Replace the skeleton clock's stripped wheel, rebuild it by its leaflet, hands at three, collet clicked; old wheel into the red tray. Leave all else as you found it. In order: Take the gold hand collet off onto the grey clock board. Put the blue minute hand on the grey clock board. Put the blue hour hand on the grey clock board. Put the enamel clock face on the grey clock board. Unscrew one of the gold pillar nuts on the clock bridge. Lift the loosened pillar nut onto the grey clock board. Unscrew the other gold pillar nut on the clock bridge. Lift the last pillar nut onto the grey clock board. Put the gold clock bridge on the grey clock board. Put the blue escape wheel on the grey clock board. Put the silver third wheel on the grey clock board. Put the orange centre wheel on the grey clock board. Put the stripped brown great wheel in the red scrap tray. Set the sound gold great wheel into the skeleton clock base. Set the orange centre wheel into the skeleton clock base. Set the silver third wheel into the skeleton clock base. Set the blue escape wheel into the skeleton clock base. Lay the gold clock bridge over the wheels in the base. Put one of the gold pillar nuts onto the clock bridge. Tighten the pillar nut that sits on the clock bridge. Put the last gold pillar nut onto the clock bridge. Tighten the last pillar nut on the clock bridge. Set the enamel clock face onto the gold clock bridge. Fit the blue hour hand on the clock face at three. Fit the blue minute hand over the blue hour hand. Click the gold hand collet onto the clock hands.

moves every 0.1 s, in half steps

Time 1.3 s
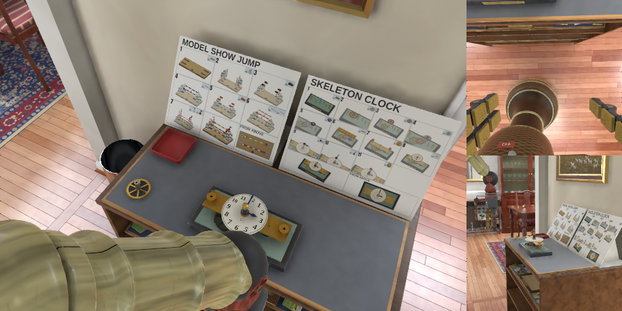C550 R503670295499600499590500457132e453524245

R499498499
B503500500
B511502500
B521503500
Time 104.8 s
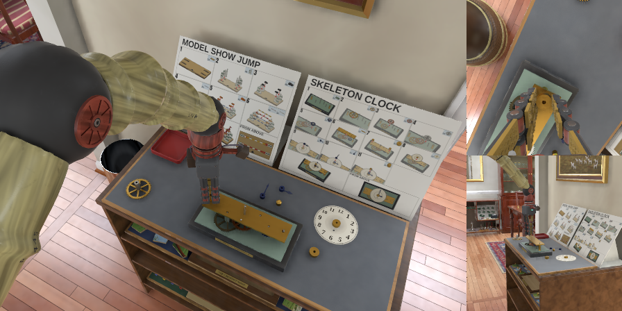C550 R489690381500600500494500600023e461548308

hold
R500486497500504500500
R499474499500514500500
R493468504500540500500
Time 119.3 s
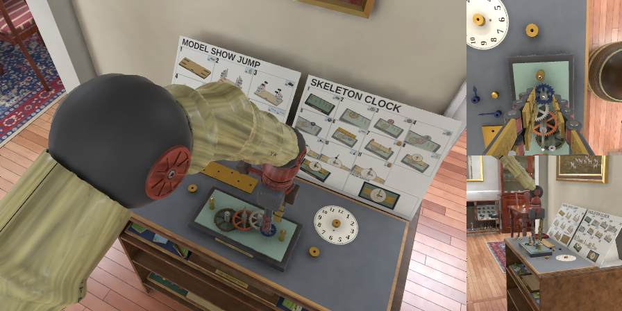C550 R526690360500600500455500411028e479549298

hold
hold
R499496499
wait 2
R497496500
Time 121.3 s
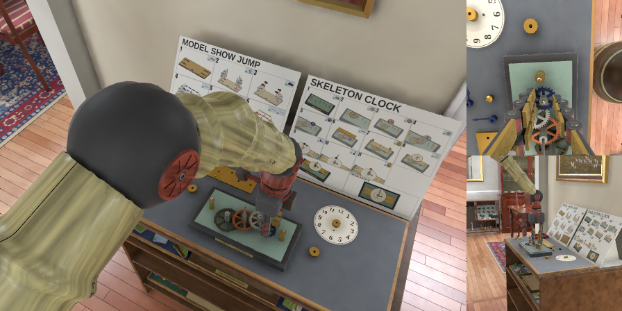C550 R526696361500600500455500411028e481552301

R500496497500500500479
hold
hold
R499498499
hold
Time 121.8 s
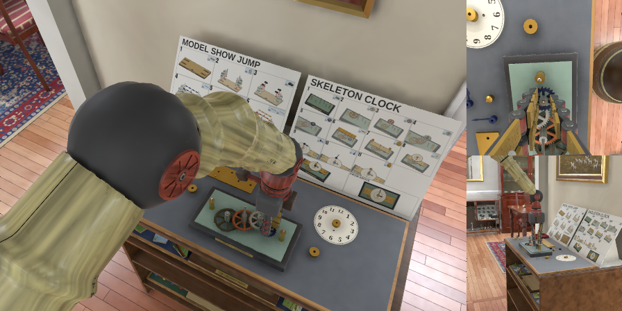C550 R526696361500600500455500411015e481552301

hold
hold
hold
hold
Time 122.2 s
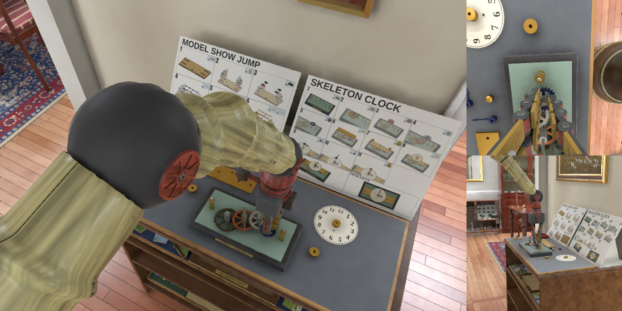C550 R526697361500600500455500411012e481553301

hold
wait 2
R499484499
R499472499
R500458497
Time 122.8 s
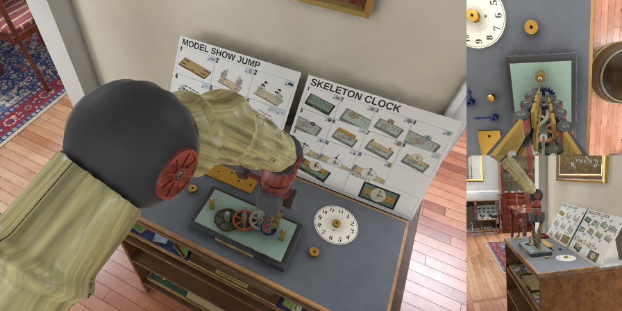C550 R526694361500600500455500411011e480551300

R500450497
R500444497
R503446494
R514462480
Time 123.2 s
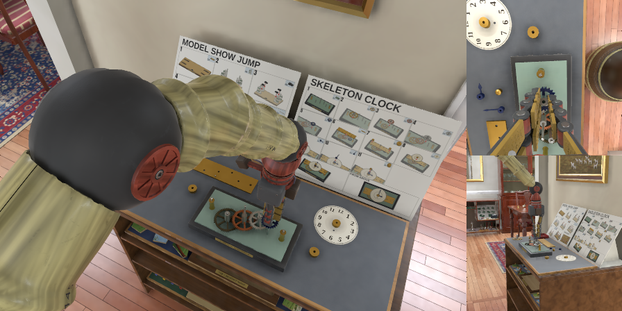C550 R526683360500600500455500411011e478545296

R529478464
R545500443
R557518430
R561534423
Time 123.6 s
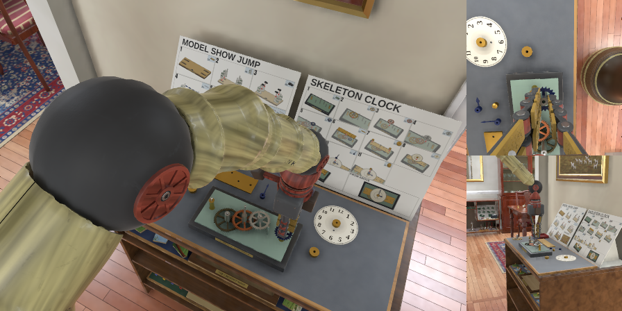C550 R535683350499600500454500411011e482544291

R559544426
R545560441
R527572460
R512564481
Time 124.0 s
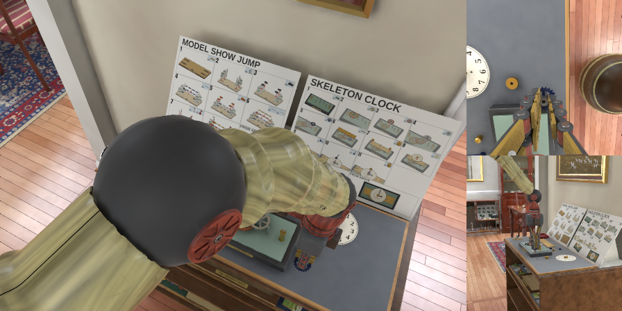C550 R546696337499600500454500411011e491551289

R503546494
R496528499
R496516499
hold
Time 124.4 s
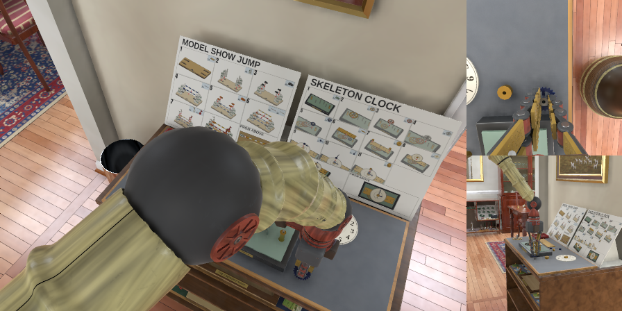C550 R546704336500600500455500411011e494555290

hold
hold
hold
R499498499500500500516
hold
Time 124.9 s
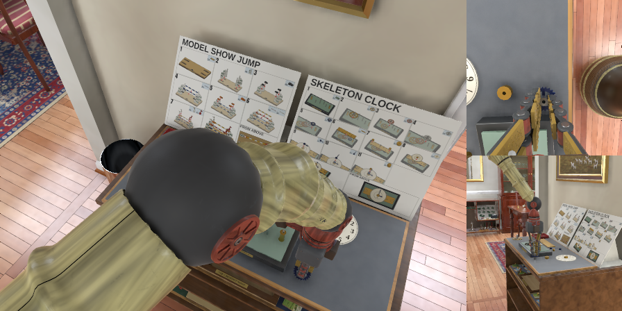C550 R546704336499600500454500411012e494555291

hold
R497498500
hold
hold
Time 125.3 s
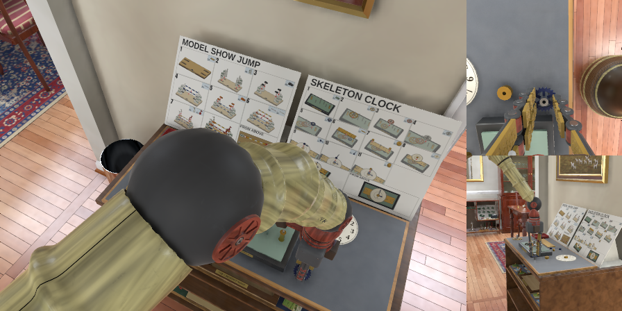C550 R546704336499600500455500411028e494555291

R497490497
R499478499
R494456503
R486434512
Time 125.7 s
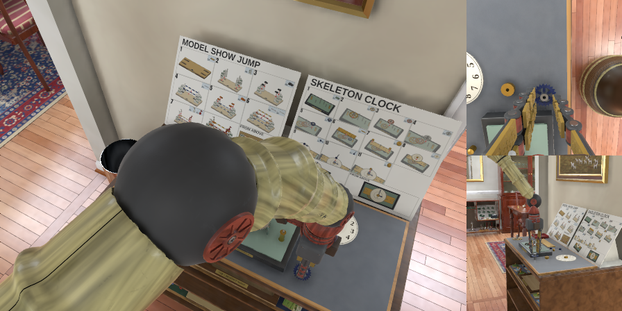C550 R546698337500600500455500411028e492553289

R471428531
R455440554
R441458574
R435470584
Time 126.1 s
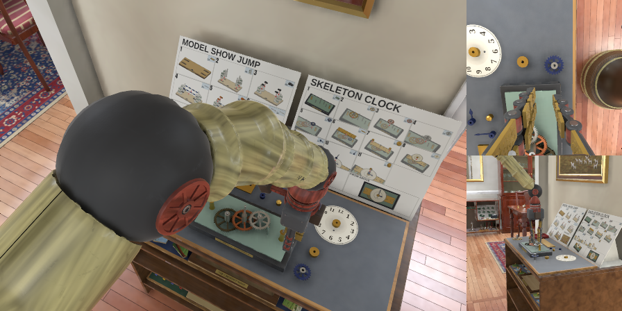C550 R538688347500600500455500411028e484547291

R432476584
R432478581
R444490568
R460512548
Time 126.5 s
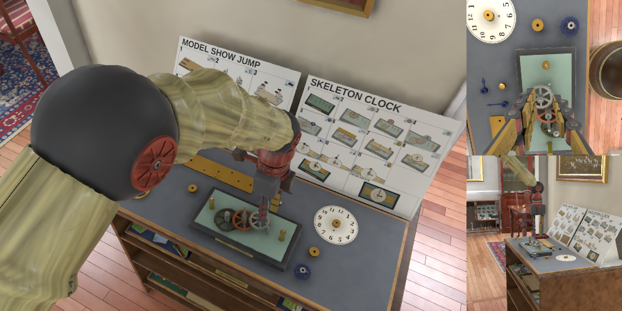C550 R523685366500600499455500411028e477547299

R478528526
R490528510
R499520499
hold
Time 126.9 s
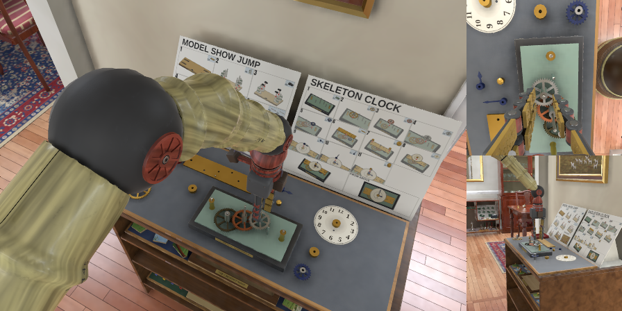C550 R521690369500600499455499411028e477551303

R500498497
hold
hold
R501504499
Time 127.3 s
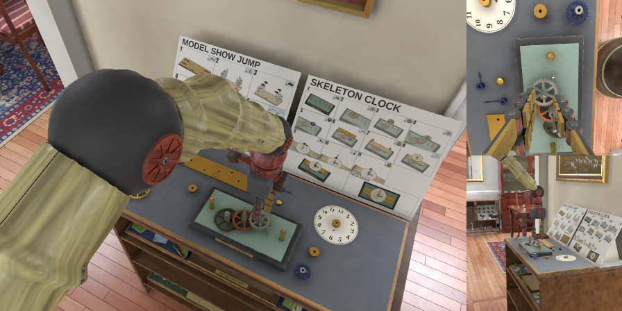C550 R521691369500600500455500411028e477551303

R501512499
R500524497
R500530497
R500524497
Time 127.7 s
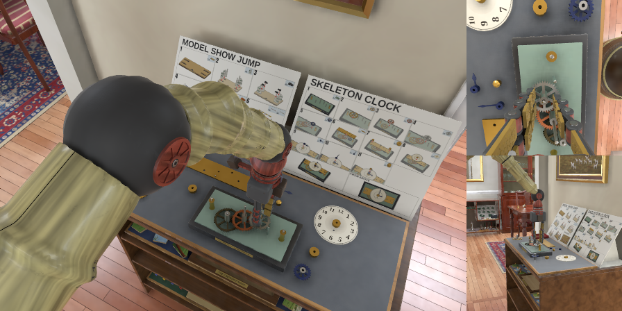C550 R521697369499600500455499411028e478554305

R499512499
hold
hold
hold
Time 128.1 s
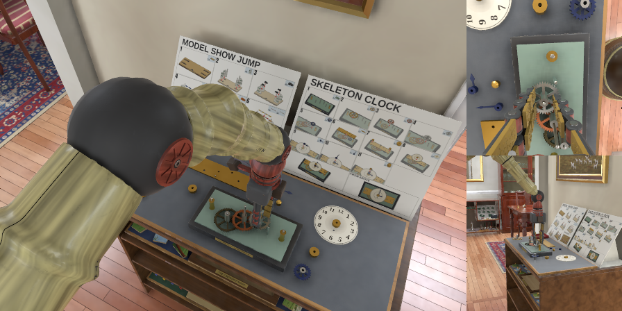C550 R521698369500600500455500411028e479555305

R500498497500500500480
hold
hold
hold
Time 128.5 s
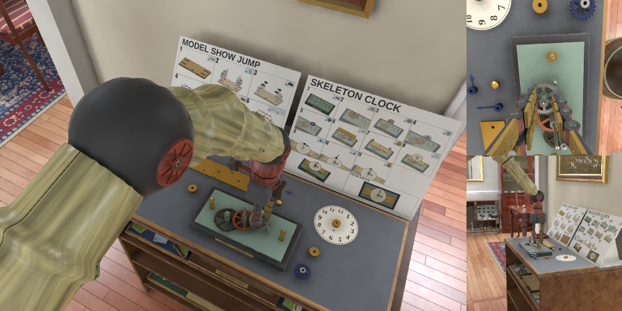C550 R521698369500600500455500411021e479555305

hold
hold
hold
hold
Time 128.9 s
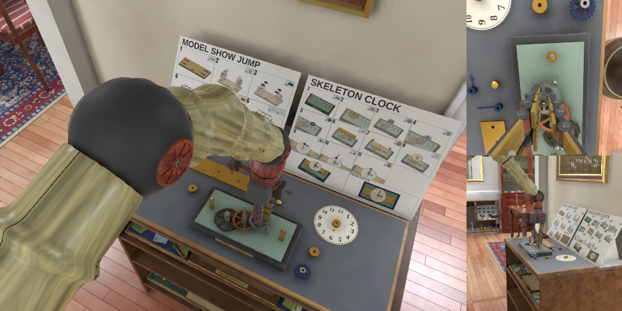C550 R521698369500600500455500411012e479555305

hold
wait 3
R499484499
R499472499
R500458497
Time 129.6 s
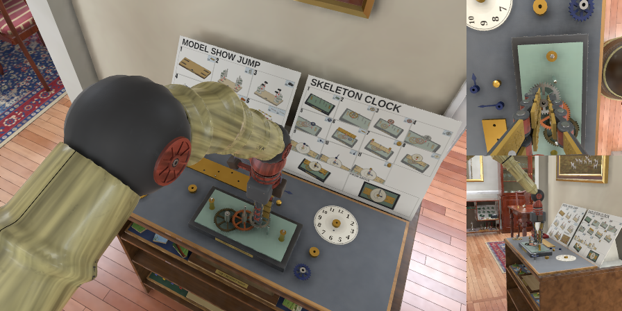C550 R521695369500600500454500411012e478553305

R500450497
R501444499
R506446503
R520460508500500500500
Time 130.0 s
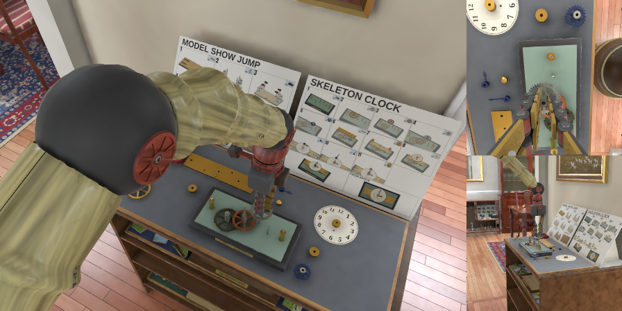C550 R521686369500600500455500411012e476548301

R539478517
R562500528
R580518537
R589534540
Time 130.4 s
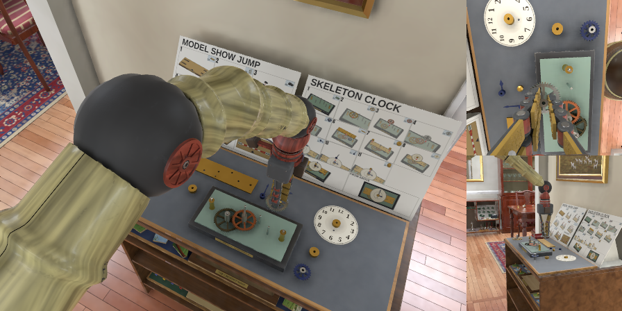C550 R534684375499600500455499411012e483555305

R586542537
R565558528
R542570517
R519564509
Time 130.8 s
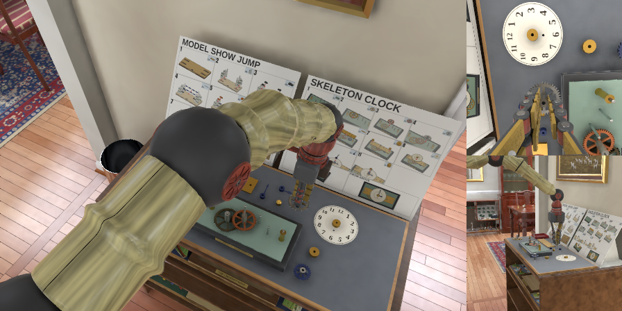C550 R549697382499600499454499411012e493571312

R506544503
R499526499
R496516499
hold
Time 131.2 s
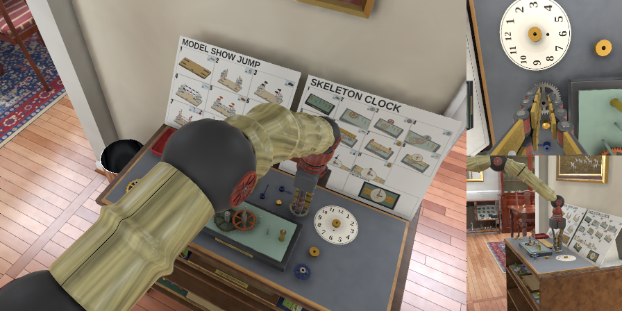C550 R550705382500600500455500411012e495576314

hold
R499496499
hold
R499496499500500500516
R499496499
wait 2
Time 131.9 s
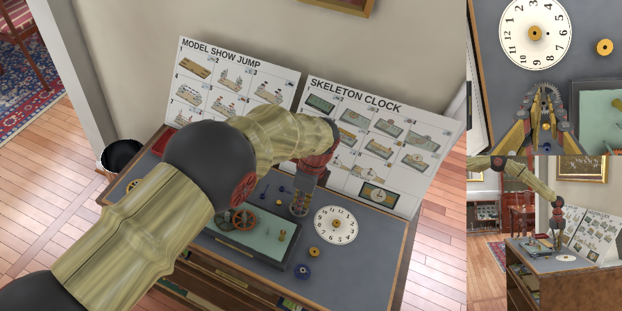C550 R550705382500600500455500411012e495576314

hold
hold
hold
hold
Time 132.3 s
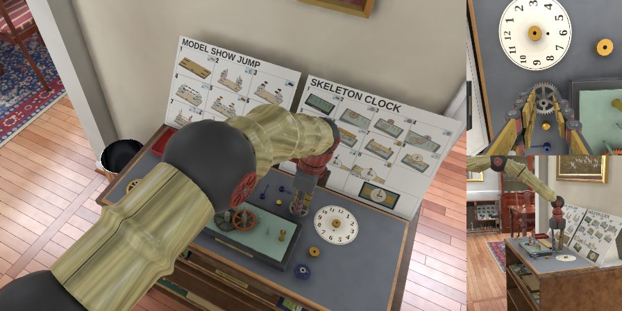C550 R550705382500600500455500411028e495576314

R499494499
R499486499
R497472497
R493448496
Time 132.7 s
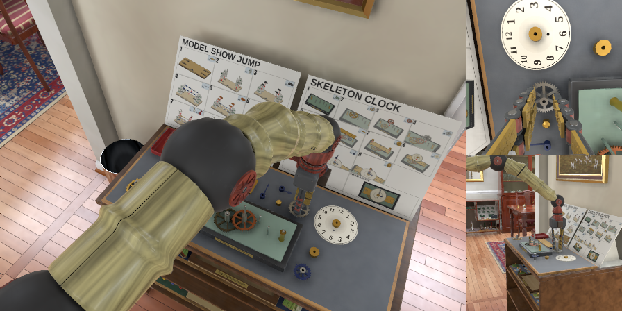C550 R550703382500600500455500411028e494575313

R487428493
R470416488
R449418482
R426432477
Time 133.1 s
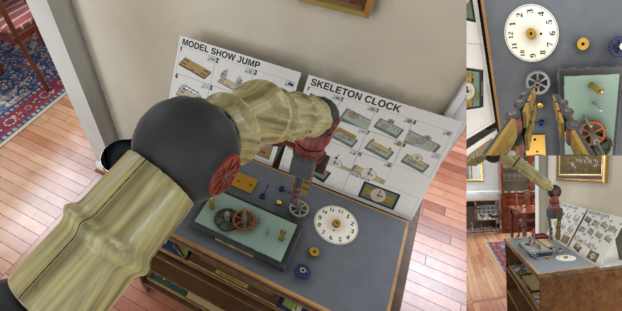C550 R544687380500600501455501411028e488561308

R411450472
R406464469
R404470468
R410474470
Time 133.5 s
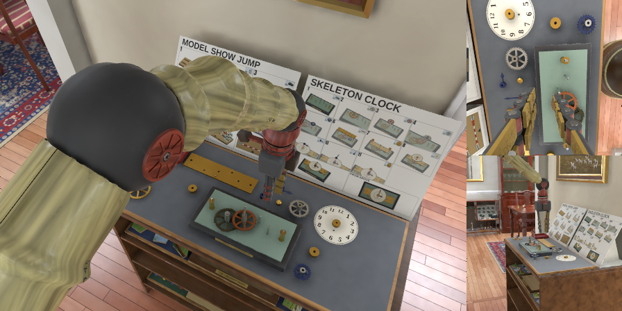C550 R524679374501600501455501411028e476548302

R421480473
R444502480
R466528487
R484552493
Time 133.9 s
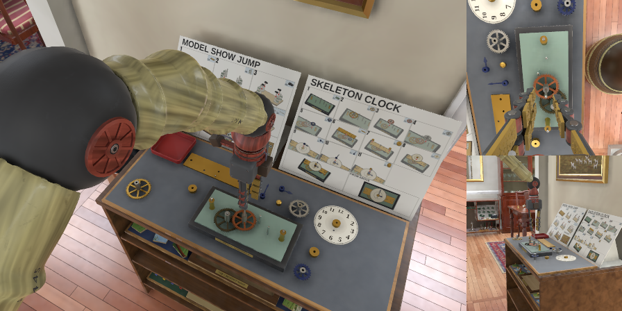C550 R512679370501600500455501411028e470543299

R496560496
R501546499
R500526497
R498508496
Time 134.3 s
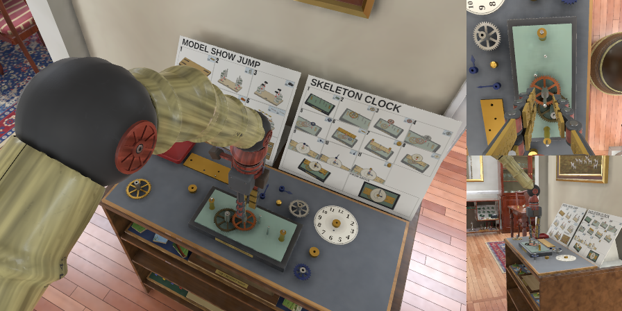C550 R511690370500600500455500411028e472548303

hold
hold
R501498499
hold
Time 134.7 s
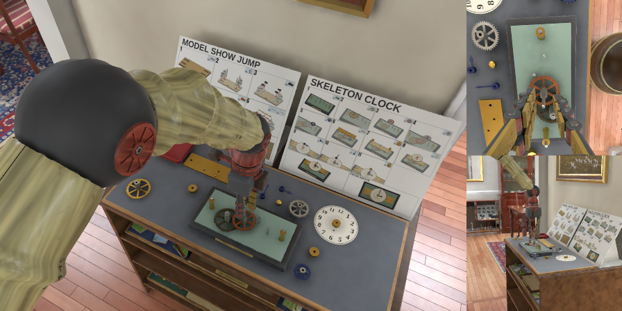C550 R511690370500600500455500411028e472549303

hold
hold
R501496496
hold
